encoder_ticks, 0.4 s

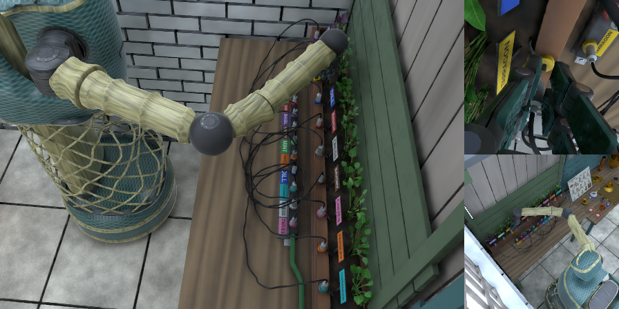R joints 90 28 93 78 105 73 140, 891 9 164, 1 43 -90, -100 3 0, 13. Torso joints 601. Base. Camera 649 -1117 1246, -3 57 -82, 100 6 0
3075,2361,3101,2933,3246,2877,3640,13,601,0,0,2048

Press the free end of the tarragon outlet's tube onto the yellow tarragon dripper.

3059,2366,3094,2936,3243,2862,3631,0,601,0,0,2048
